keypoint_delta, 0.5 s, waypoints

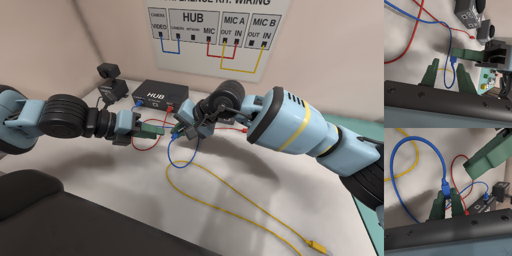R -50 354 295, -62 76 17, -74 -65 20, 12. L -108 331 271, 73 62 29, 68 -70 -22, 36. Base. Camera 438, 0 75 66, 100 0 0

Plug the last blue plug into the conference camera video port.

R498505499478480514498493509 L502501498 B500500500
